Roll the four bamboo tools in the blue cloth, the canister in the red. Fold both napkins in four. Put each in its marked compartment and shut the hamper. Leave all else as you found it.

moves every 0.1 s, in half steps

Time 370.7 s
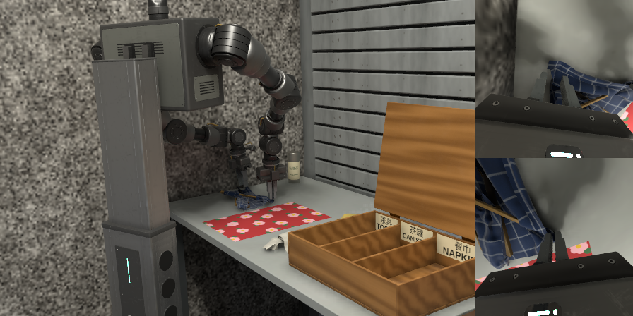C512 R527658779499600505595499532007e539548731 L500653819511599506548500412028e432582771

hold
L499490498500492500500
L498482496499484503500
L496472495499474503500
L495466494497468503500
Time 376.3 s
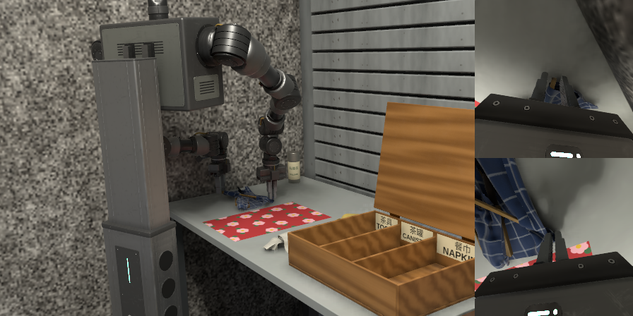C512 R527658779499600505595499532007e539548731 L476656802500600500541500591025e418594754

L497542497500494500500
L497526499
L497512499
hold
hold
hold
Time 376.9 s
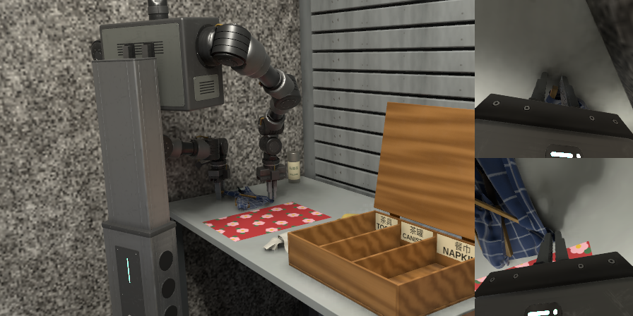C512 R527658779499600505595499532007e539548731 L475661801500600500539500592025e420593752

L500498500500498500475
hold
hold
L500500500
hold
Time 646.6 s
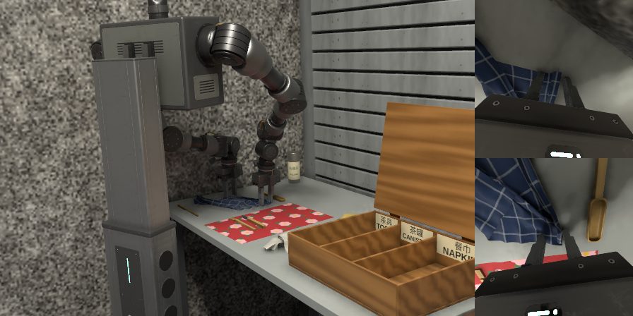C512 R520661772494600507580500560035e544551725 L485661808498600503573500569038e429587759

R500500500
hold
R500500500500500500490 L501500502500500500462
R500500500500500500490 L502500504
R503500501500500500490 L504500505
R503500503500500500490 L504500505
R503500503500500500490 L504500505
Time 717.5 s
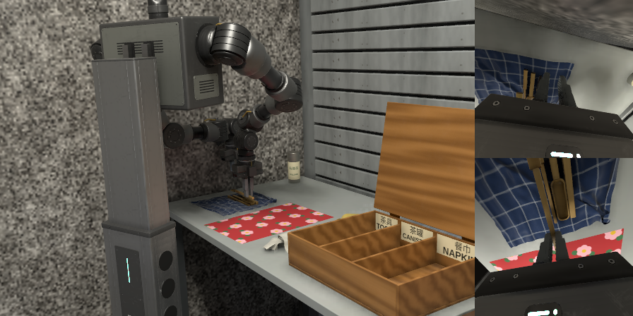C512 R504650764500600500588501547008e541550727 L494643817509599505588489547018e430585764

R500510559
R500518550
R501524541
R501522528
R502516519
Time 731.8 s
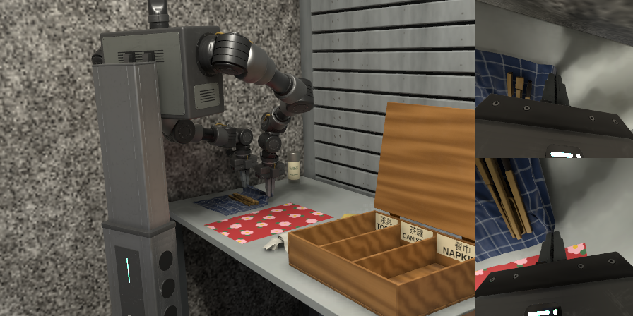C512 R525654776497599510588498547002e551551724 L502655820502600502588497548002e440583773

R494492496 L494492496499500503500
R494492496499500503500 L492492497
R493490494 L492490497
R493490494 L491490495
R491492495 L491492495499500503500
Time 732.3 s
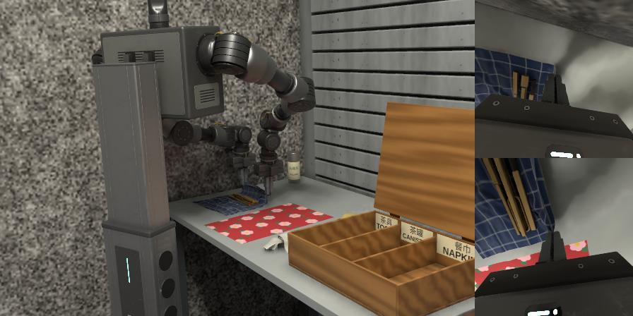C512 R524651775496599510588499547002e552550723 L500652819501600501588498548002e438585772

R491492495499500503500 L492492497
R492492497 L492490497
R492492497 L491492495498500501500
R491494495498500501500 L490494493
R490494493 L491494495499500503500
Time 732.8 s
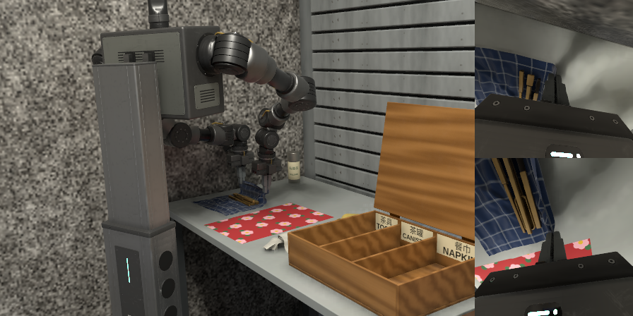C512 R521650774495599509588500547002e553549723 L498650818500600500588500548002e436586771

R490494493499500503500 L490494493
R491494495 L491492495499500503500
R491494495499498503500 L490494493
R489494494 L489494494499500503500
R489496494499500503500 L489496494499500503500
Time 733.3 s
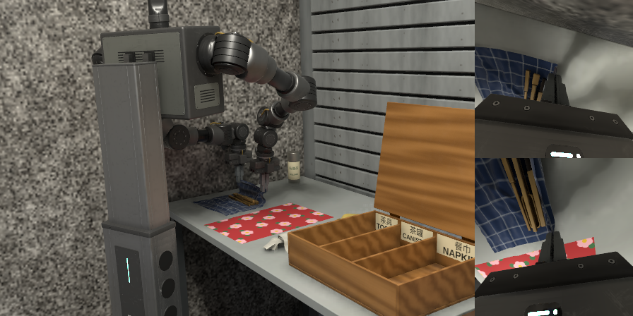C512 R519648773493599508588502548002e553549723 L495649816498600499588502548002e434588770

R489496494 L489496494499500503500
R489496494497500503500 L489496494
R489498494 L489498494499500503500
R489498494499500503500 L489498494497500503500
R489500494499500503500 L489500494
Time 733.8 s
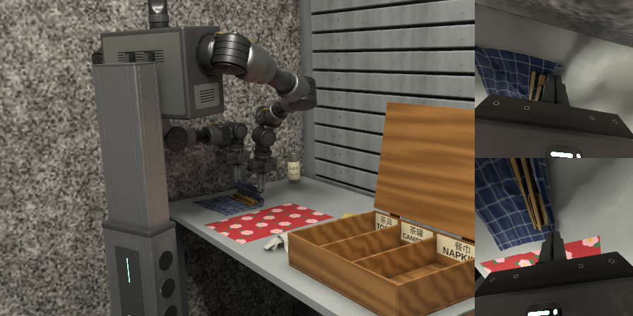C512 R516647771491599507588505548002e553549723 L492648815496600498588505548002e433589769

R490500493 L489500494499500503500
R489500494499500503500 L489500494499500503500
R489502494 L489500494499500503500
R489504494499498503500 L489502494
R488504492 L490504493499500503500
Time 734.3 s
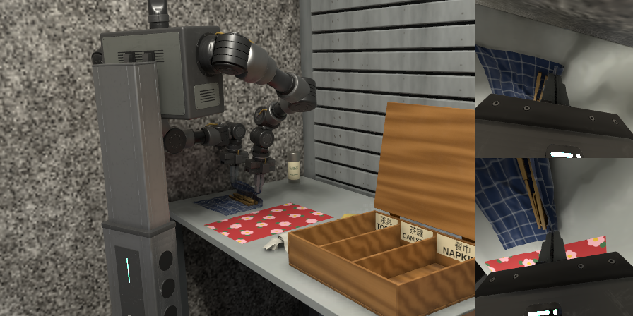C512 R513648770489599506588507548002e553550722 L490648813494600497587507548002e431590768

R489502494499500503500 L490504493
R490504493497500503500 L490504493497500503500
R491504495 L489504494
R491506495 L489504496
R491506495499500503500 L489506496499500503500
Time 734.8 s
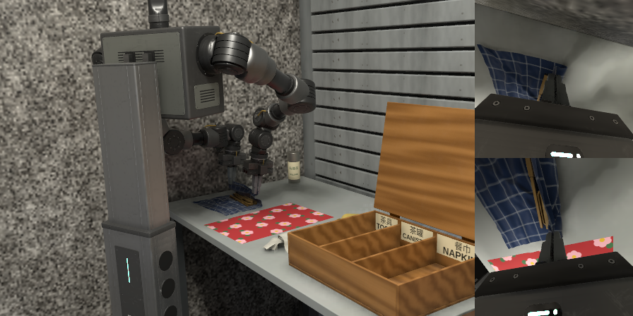C512 R511649768487599505587509548002e552552722 L487649812492600496587509548002e429592767

R490506493 L491506495
R491506495 L491506495499500503500
R491506495499500503500e495500504 L490508493
R489506496 L490508493499500503500
R489506496499500503500 L489508496
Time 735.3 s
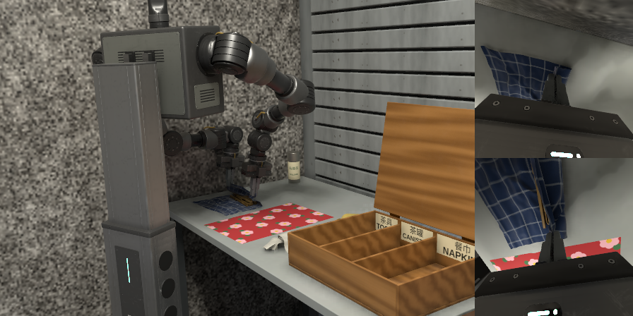C512 R508650767485599504587512548002e551552722 L485651810490599495587511548002e428592766

R490508493 L489508496499500503500
R493508494 L491508495
R491508495499500503500 L494508496499500503500
R492508497 L494508496
R492508497499498503500 L492508497499500503500
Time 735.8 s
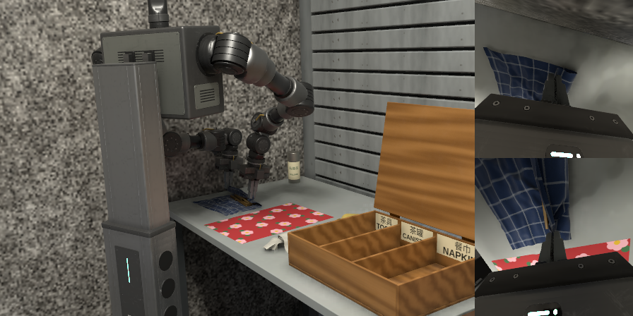C512 R506653766483599503587513548002e550554722 L483653809488599494587513548002e427593766

R492508497 L491508495
R491508495498500501500 L491508495498500501500
R493508494 L491508495498500501500
R493508494499500503500 L492508497499500503500
R494508496 L494508496499500503500
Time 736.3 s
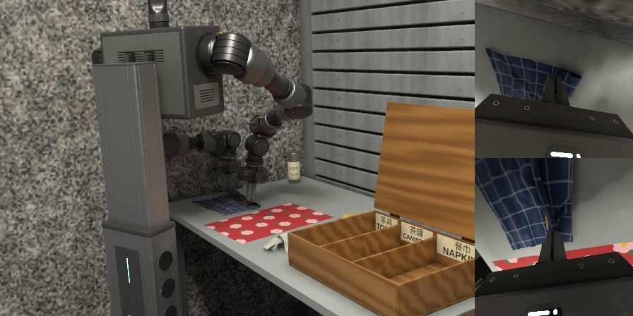C512 R504655765482598502586515548002e549556722 L480655808487599493587515548002e426594765

R497506497
R500500500 L500498500
R503500501 L501498502
hold
hold
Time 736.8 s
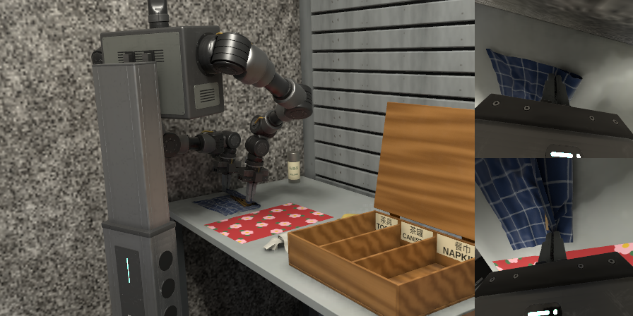C512 R504655765481598502586515548002e549556722 L480656808486599493587516548002e426594765

hold
hold
R498498495 L499500498
R496496491 L497500497
R493500490 L491504495
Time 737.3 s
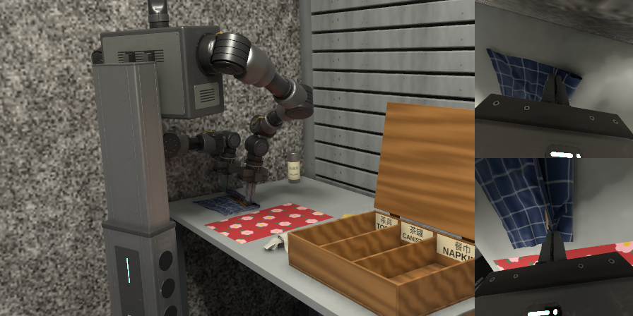C512 R504654764481598502586515548002e550556721 L480656808486599493587515548002e426594765

R492504492 L489506494
R494504496 L492506497
hold
hold
hold
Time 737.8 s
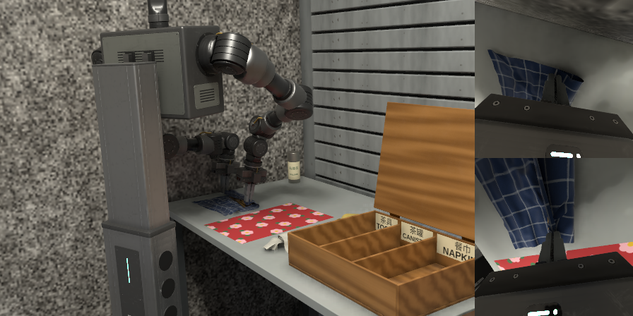C512 R502655763481598502586515548002e550557721 L479657807486599492587515548002e424595764

hold
R496500495499500498519 L495500498500500500520
R492500492 L491500495
R490498491 L487498495
R488496492 L486496493
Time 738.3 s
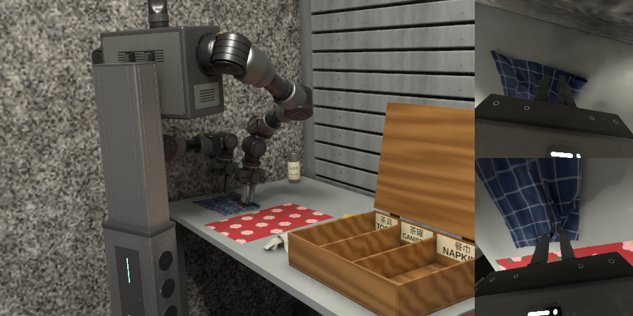C512 R501655762482598502586515548021e549557721 L477657806487599492587515548017e423595763

R486492493 L487492490
R486490493 L488488492
hold
R497496499
L500500500
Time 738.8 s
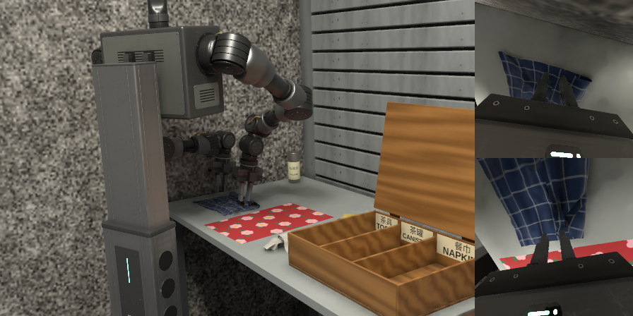C512 R499653761482598502586515548021e549557721 L475655805487599493587515548022e421597762

hold
hold
R497488499500500500508 L497486497500500500508
R492476497 L491474495
R480470489502500499500 L477470488501500497500
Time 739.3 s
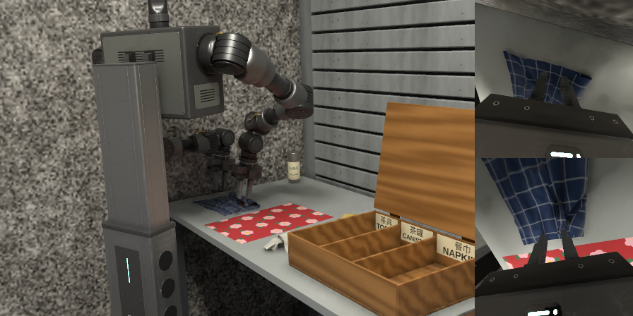C512 R498651761482598502586515548028e550556721 L474652805487599493587515548027e420597761

R468476482503500497500 L462474480503500497500
R457488478504502494500 L451488474504500494500
R452500475504502494500 L448500473503500492500
R451508474506500493500 L445506474503500492500
R454510475505500491500e469514514 L447506473504500494500
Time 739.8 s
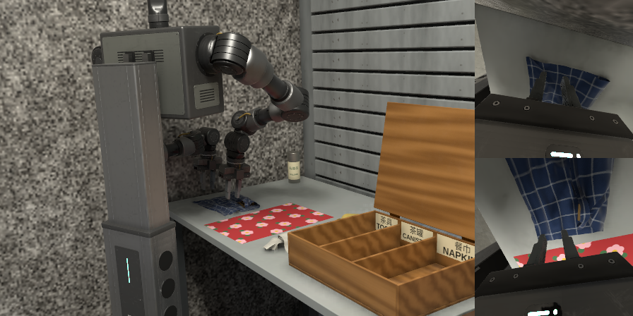C512 R487649755487599506587508548029e547558722 L461650798493600496587508548030e407603752

R454510475505500491500 L448506473506500493500
R454508476506502493500 L448506473506500493500
R457506478504502494500 L454506475504500494500
R461506480504500494500 L460506479502500495500
R472506486502500495500 L469504485502500495500
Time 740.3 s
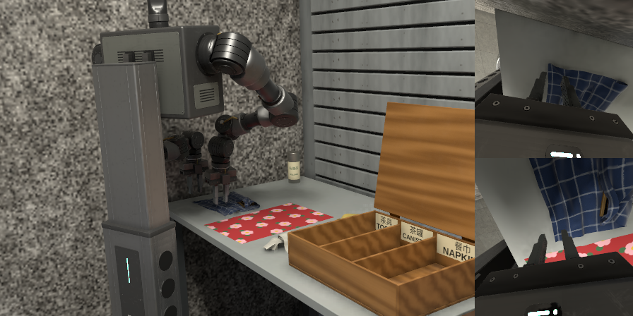C512 R476650749494599510588501548029e537563726 L449651792499600500588501548030e393605741

R483504490 L478502490
R491502495 L489502494
R497500497502500499500 L497502497500500500500
hold
R500500500500500500500
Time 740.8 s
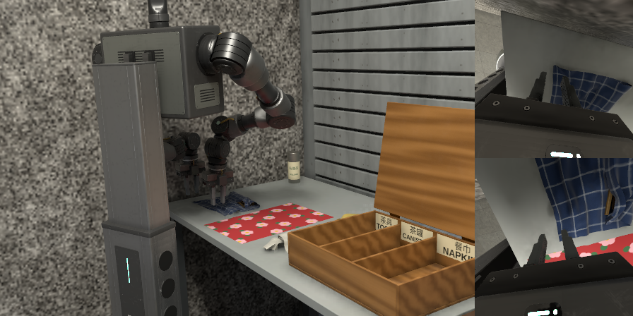C512 R474651748495599511588500547029e535564726 L447651790500600500588500548030e390606738

R500500500
hold
R502502499 L500502500
R504508498500498500500 L502508499500498500500
R507514497497498499500 L504514498500496500500
R509520496497498499500 L505520498500494500500
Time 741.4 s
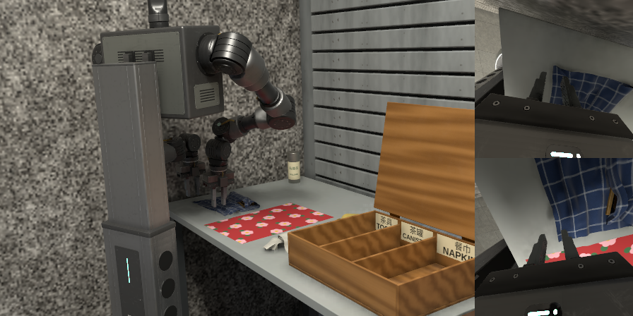C512 R475653748495599510588500548029e535565726 L448653790500600500587500550030e390606738

R511522495497496499500 L505522498500494500500
R511524495497496499500 L504524498500494500500
R511524495497496497500 L504522498500494500500
R507522497 L504520498
R502516499 L502516499500498500500
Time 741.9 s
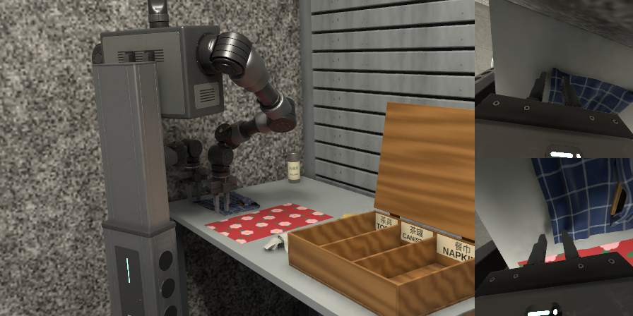C512 R477658747496600507586500551029e535567724 L449659790500600500585500553030e391606738

R500512500 L500512500
R500508500 L499508498
hold
hold
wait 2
R500504500 L500504500
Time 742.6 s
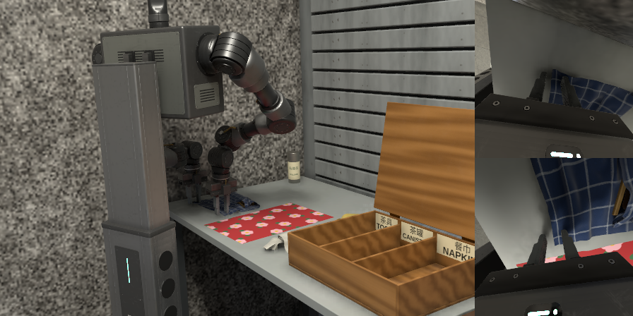C512 R477660747496600507586500551029e535568723 L449661790500600500584500554030e391606738

R500506500 L500508500
L500508500
L500504500
L500504500
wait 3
R500502500
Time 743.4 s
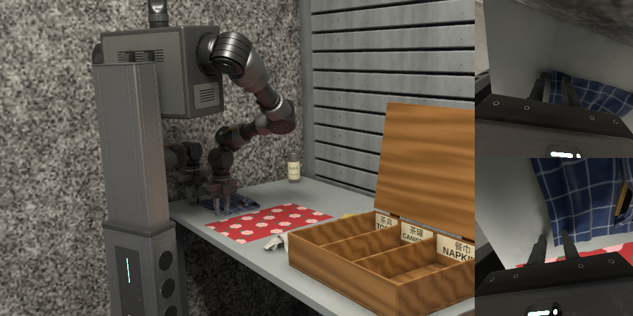C512 R477661747496600508586500551029e534568723 L449662790500600500584500554030e391606738

hold
R500502500
R500502500
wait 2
R501500502500500500470 L500504500500500500470
R503500501
R503500503 L503504501
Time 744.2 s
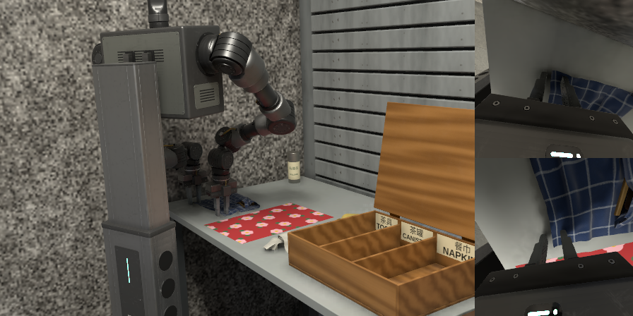C512 R477661747496600508586500551019e534568723 L449662790500600501584499554022e391606738

R506500504 L503504503
R506502504 L503504503
R505502502 L503504503
R503502503 L503504503
R506504504 L505504502
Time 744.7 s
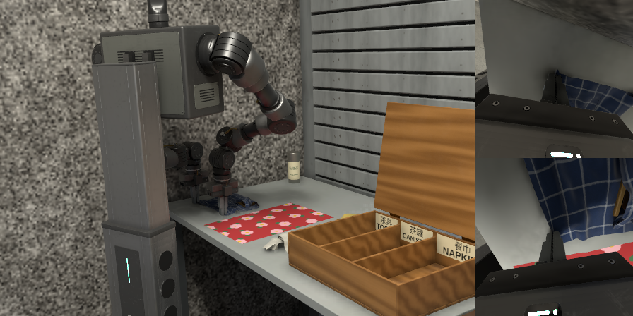C512 R478661747496600508586500551001e535568723 L450662791500600500584500554002e392606739

R506504504 L506504504
R506504504 L506504504
R506504504 L504504505
R506502504 L504504505
R506502504 L504504505
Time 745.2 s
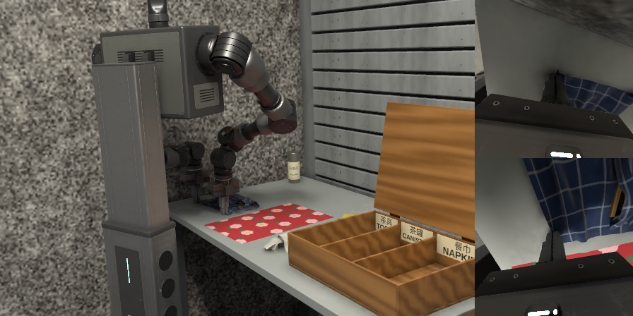C512 R479661748496600508586500551001e536568723 L451662791500600500584500554002e393605739

hold
hold
L500504500
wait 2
R503498501499502503500 L503498501498502501500
R504490505499504503500 L505490502499504503500
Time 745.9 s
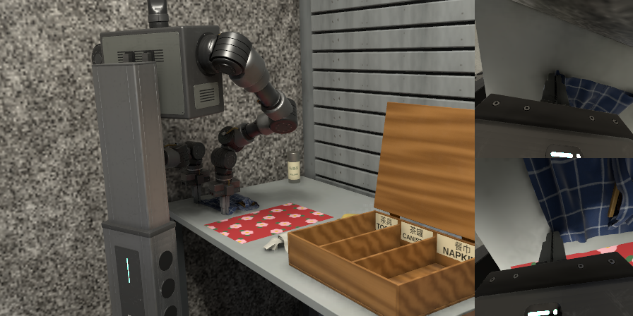C512 R480661748496600508586500551001e536567722 L451661792500600500584500554002e393605740

R507482506499504503500 L509478505497506503500
R507476506502506504500 L510470507497508503500
R509474505502506504500 L512468508499506503500
R511474506499506503500 L514468507499506503500
R511476506 L517470508
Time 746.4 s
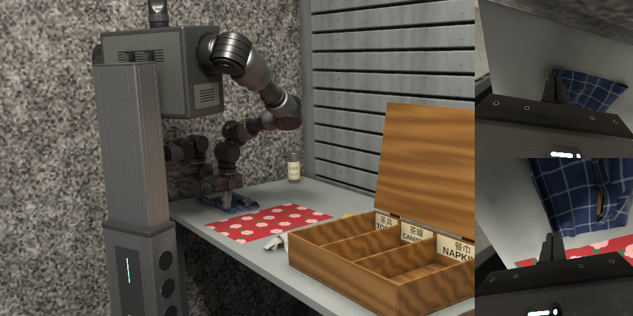C512 R482656750493599508589502546001e540565722 L454655793498600499587502549002e396605744

R512476508500502500500 L518472512
R513476510 L520474511
R514478507502502499500 L520472511501500497500
R516478506 L522472510
R517478508 L520474511
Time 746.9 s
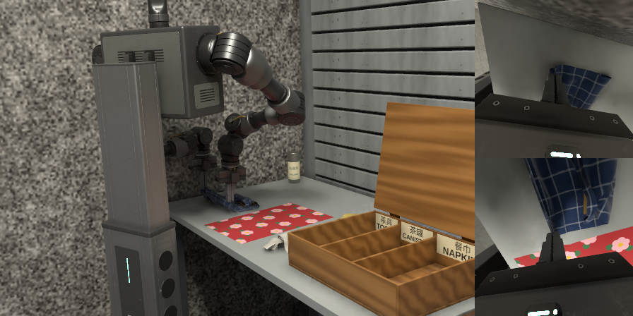C512 R486649752494599509590502544001e544561723 L459647796498600499588502548002e401604747

R515478509499500498500 L522474510502502499500
R516480511501500497500 L521476513501502497500
R516480512501500497500 L524476514501500497500
R520482511501500497500 L524478514
R522484510501500497500 L528482514501500497500
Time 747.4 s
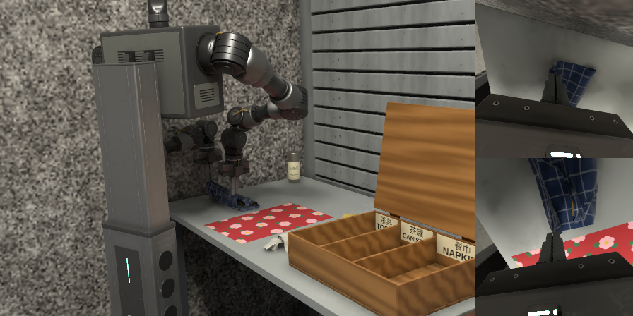C512 R490644754495599509590500545001e546557724 L465641799500600500588500548002e406603751

R523486512501500497500 L529486516
R523488512501500497500 L529488516503500497500
R523490512501502497500e511482504 L529488516
R524490514501502497500 L531488515503500497500
R524490514501500497500 L531488517
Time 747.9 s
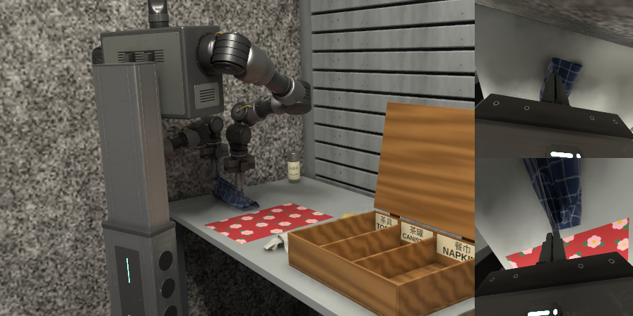C512 R496641758498599510590497544001e549552724 L473638803502600501588497548002e412601756

R525492511501500497500 L531490517501500497500
R525492513503500497500 L531492517501500497500
R526496515503500497500 L531498515503500497500
R526500515 L531500515502500495500
R525504513501502497500 L529506516
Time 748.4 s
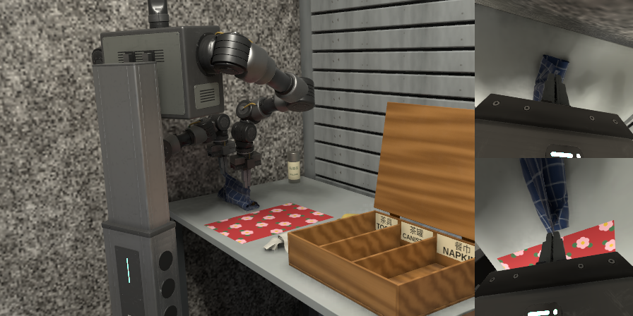C512 R503640761500599512590495544001e552550724 L481636807505600503588494548002e418598759

R525506513502500495500 L530510517501500497500
R524508514502500495500 L530514517503500497500
R523510512 L529512516
R522512510501502497500 L528512514503500497500
R523514512503500497500 L528514514503500497500
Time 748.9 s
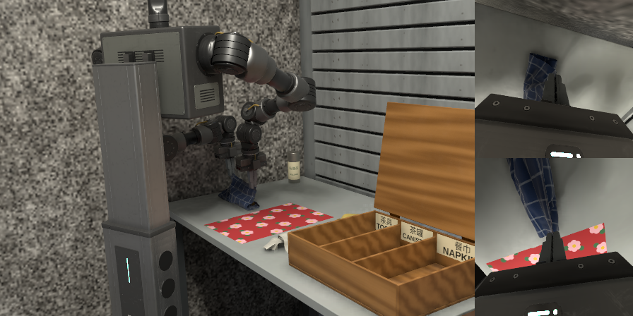C512 R509642764503599513590491543001e553550723 L489640812507600504587492548002e424596762

R522516510503500497500 L526518515503500497500
R520518511503500497500 L524522514501500497500
R517520510 L523524512500500496500
R517520510501500497500 L520524511
R517520508501502497500 L517526510503500497500
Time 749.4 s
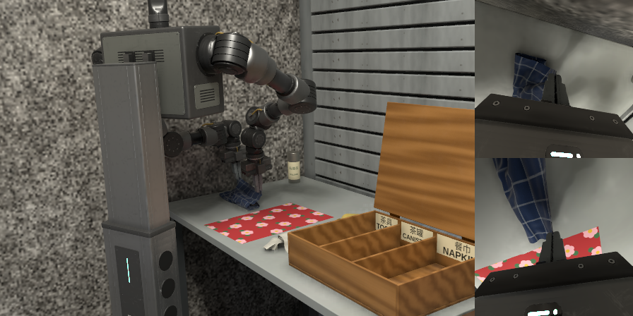C512 R514646767505599514589489543001e553552722 L494645815510599505587489548002e429593764

R515522509 L517528510
R514522507501500497500 L519528509
R514524507503500497500 L520526511501500497500
R512524508 L517528510
R511524506501500497500 L517526510503502497500
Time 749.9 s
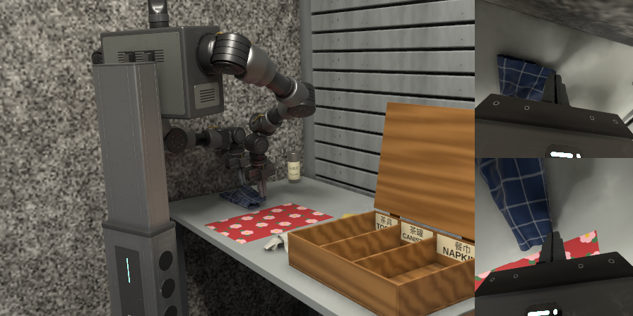C512 R518653769508598516589486543001e551555721 L500653818512599506587487548002e433590766

R509522505501500497500e493504503 L517526508
R508520503 L514522507501500497500
R506514504 L510516507
R503510503 L506510504501500497500
L503504503
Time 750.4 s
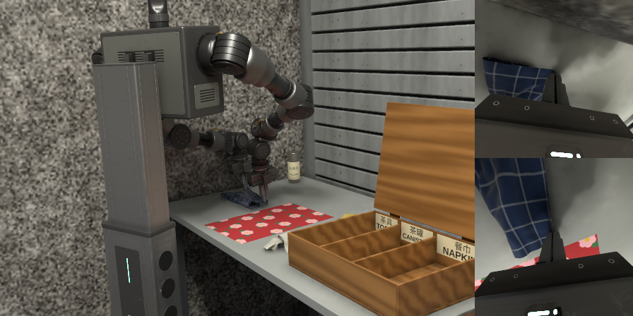C512 R520657770509598516589485543001e550556721 L503658820513599507587485547002e436587768

hold
hold
hold
hold
R503500501 L502502499
R506502504
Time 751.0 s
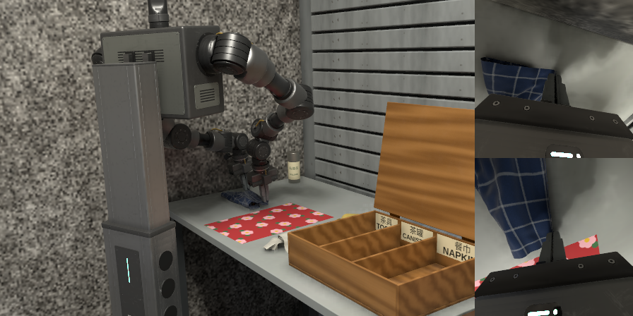C512 R520658770509598516589485543001e550556721 L503658820514599507587485547002e436587768

R509502505 L503502501
R508502503
R508502503 L503502501
R509502505 L503502501
R507502506 L503502501
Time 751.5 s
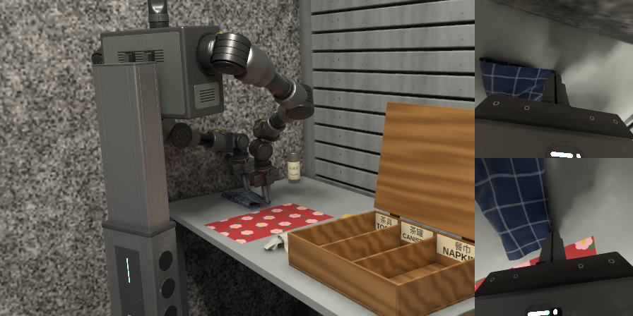C512 R523658772509598516589485543001e550556721 L504659820514599507587484547002e437586768

R506502504
R503502503
L500500500
hold
hold
R503500501500500500522 L503500501500500500522
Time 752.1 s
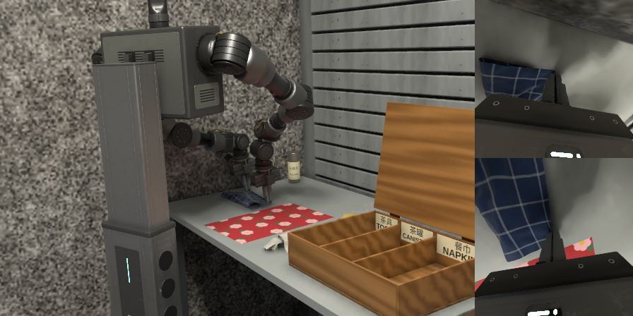C512 R523659772509598516589485543001e550556721 L504659820514599507587484547002e438586769

R505500502 L505502502
R509500505 L508502503
R511500504 L509500505
R511498504 L509496505
R509496505 L506496504
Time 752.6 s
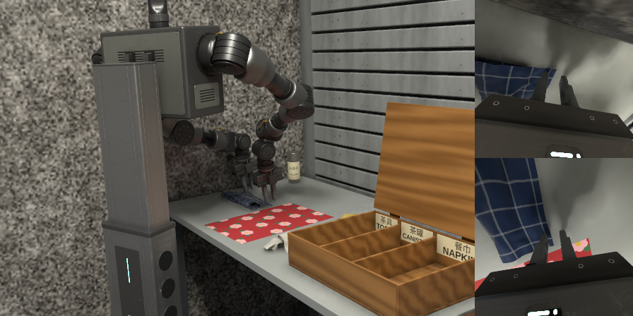C512 R525659773509598516589485543023e550556721 L505659821514599507587484547024e440584770

R510492507 L506492504
R511488506 L506488504
R512480501 L506478499
R507470497 L505470496
R507456490 L501460488
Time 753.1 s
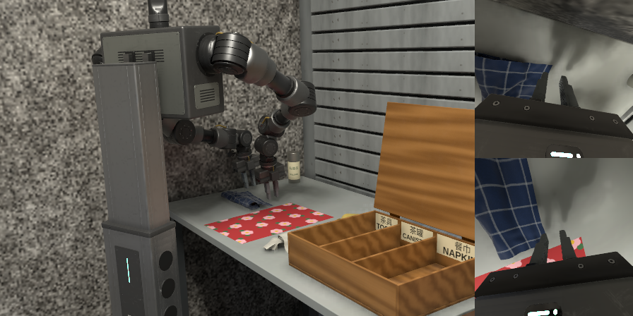C512 R528655774509598516589485543023e553553721 L507655821514599507587484547024e440584770

R504444485 L499452483
R501440478e532462492 L496450476
R499442474 L494452472
R498450477 L493462475
R498462481 L496472480
